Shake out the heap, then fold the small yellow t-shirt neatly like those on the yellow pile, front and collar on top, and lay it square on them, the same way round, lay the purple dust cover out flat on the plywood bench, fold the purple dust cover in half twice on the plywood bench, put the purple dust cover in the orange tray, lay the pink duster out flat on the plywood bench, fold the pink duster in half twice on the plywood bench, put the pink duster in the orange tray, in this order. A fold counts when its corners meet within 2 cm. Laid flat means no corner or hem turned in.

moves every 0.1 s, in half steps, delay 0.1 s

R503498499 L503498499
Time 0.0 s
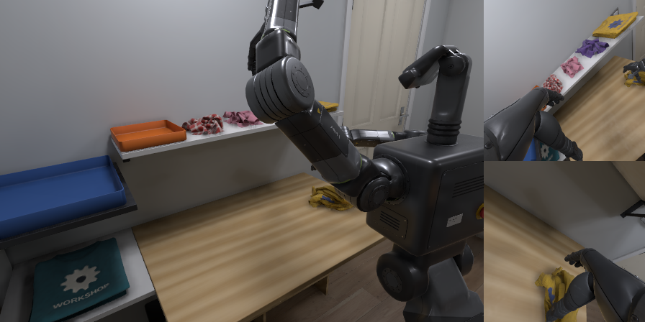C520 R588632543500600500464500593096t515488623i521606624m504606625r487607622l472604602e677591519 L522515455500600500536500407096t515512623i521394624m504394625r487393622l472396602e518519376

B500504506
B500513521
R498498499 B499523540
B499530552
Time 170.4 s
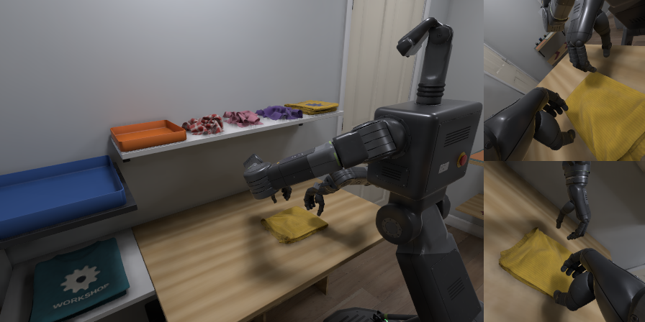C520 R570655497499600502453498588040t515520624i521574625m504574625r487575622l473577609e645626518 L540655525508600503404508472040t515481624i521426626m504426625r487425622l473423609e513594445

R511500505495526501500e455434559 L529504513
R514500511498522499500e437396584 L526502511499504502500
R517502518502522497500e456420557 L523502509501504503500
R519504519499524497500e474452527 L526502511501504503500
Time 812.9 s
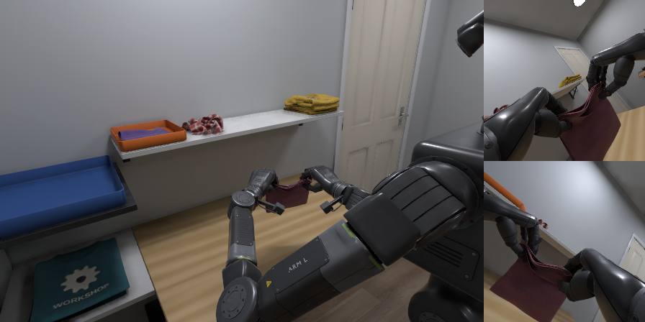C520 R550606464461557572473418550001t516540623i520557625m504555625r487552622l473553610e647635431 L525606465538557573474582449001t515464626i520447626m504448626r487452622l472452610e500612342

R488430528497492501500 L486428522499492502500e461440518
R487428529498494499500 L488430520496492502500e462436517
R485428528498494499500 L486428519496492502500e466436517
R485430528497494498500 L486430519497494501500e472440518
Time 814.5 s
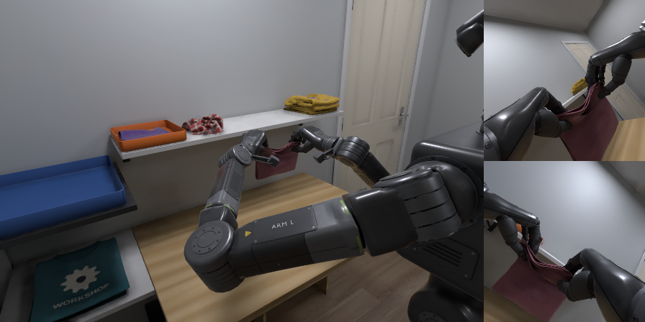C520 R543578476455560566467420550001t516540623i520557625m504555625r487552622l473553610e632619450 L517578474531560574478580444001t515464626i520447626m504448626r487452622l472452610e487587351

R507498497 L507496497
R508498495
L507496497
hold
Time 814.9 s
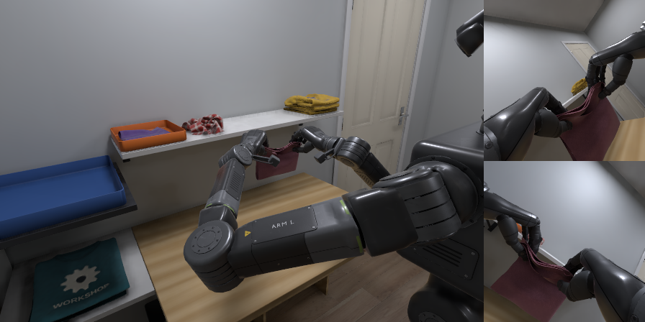C520 R544578476455560566467420550001t516540623i520557625m504555625r487552622l473553610e632620449 L518578473531560574478580444001t515464626i520447626m504448626r487452622l472452610e487586351

hold
hold
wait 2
R500480504498496499500e497480524 L501482503497496501500
R495462511498494499500e495458544 L499464506497494501500
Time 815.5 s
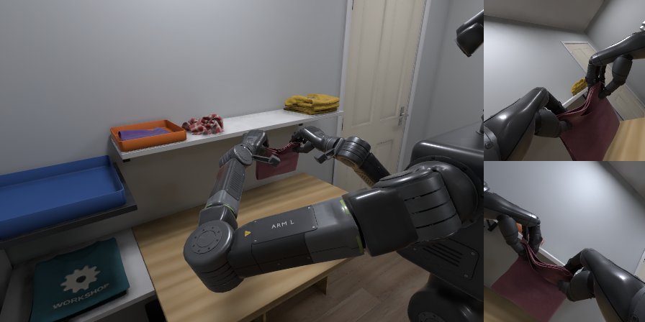C520 R544578476455560566466420550001t516540623i520557625m504555625r487552622l473553610e632620449 L518578473531560574478580444001t515464626i520447626m504448626r487452622l472452610e487586350

R493444519498492499500e491442553 L494442510499490502500
R491434523497490498500e493428561 L492432514496490502500
R489426526497488498500e498410569 L491424515496488502500
R489424529497488498500e499412560 L491424515496488502500
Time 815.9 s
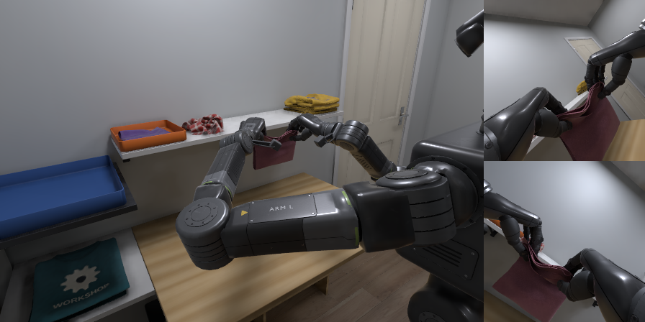C520 R541567480452562562462422549001t516540623i520557625m504555625r487552622l473553610e630609459 L516566476525562574481578441001t515464626i520447626m504448626r487452622l472452610e484575352

R489426526497488498500i500490497e502414550 L492426514496488502500
R489426526497486498500e502422539 L492428514496488502500
R488424528498486499500e504426533 L492426514497486501500
R487428529498484499500r500498500l500499500e512426531 L491428515497484501500
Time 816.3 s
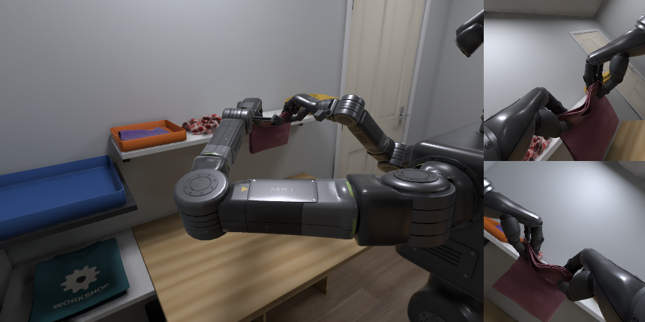C520 R538552485448564556456424547001t516540623i521557626m504555625r487552622l473553610e631591471 L513552479518564574485576437001t515464626i520447626m504448626r487452622l472452610e483562355

R486428531498482499500t501514495m500495498e508426526 L491426515497482501500
R487428532497482498500e501434517 L492426516497482501500
R487428532497482498500i500490496 L493428515497482501500
R486428531498482499500 L493428512497482501500
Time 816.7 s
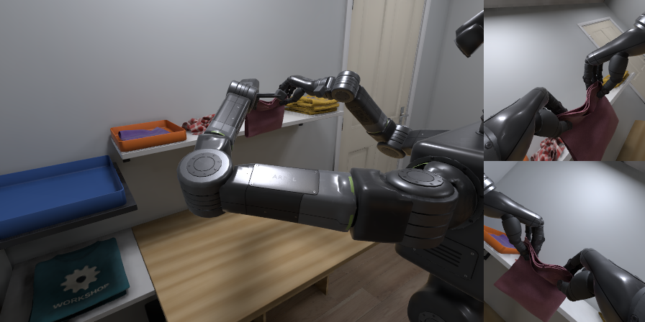C520 R534538492443567548450425543001t516540623i521557626m504555625r487551622l473552610e632576476 L510538483509566574493575434001t515464626i520447626m504448626r487452622l472452610e484555360

R484428530500480500500 L493428512499480502500
R486430527500482500500 L494430510499480502500
R489442522500484500500 L496440507499484502500
R494460513502488501500 L501458503500488500500
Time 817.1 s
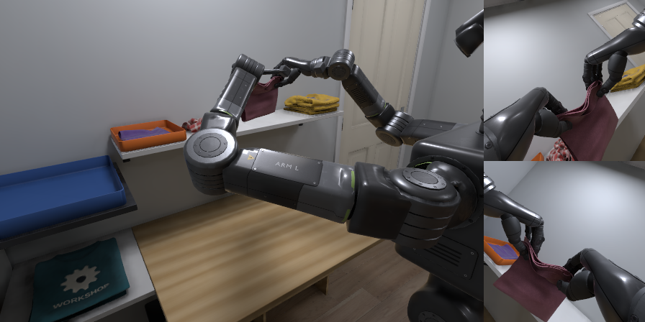C520 R530524498438568540444426537001t517540623i521557626m504555625r487551622l473552610e630565476 L507524485499567574501574433001t515464626i520447626m504448626r487452622l472452610e487547366

R499478506 L502478501
hold
hold
hold
hold
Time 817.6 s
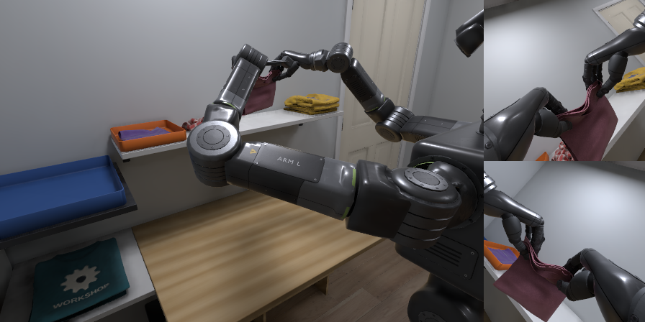C520 R529520499436567538442426534001t517540623i521557626m504555625r487551622l473552610e629562476 L507520486496567574504574433001t515464626i520447626m504448626r487452622l472452610e488544369

hold
B503503500
B508509500
L500498500 B514516500
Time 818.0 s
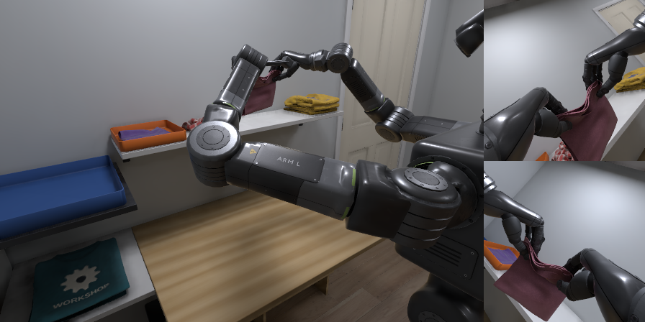C520 R529520499436567538443426534001t517540623i521557626m504555625r487551622l473552610e629562476 L507520486496567574504574433001t515464626i520447626m504448626r487452622l472452610e487544369

B521522500
B527529500
B532535500
B537540500
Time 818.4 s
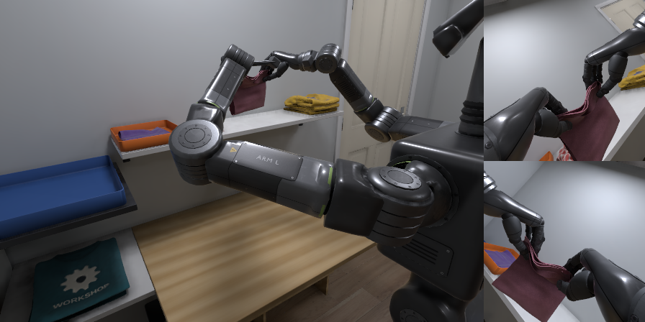C520 R518520501436567538443426534001t517540623i521557626m504555625r487551622l473552610e617562479 L496520488496567574504574433001t515464626i520447626m504448626r487452622l472452610e476544371

B541544500
B544548500
B546551500
B548552500
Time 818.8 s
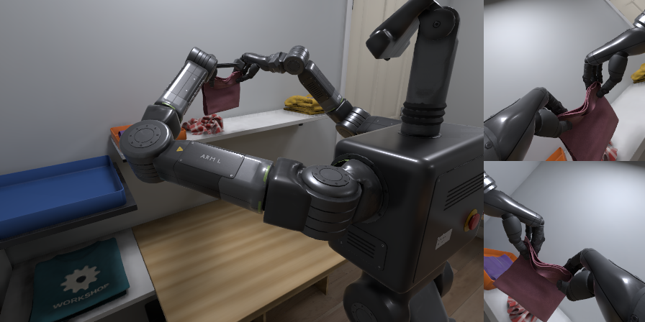C520 R493520507436567538443426534001t517540624i521557625m504555625r487551622l473552610e593562484 L471520493496567574504574433001t515464626i520447626m504448626r487452622l472452610e452544376

B550553500
B548552500
B548552501
B546550500
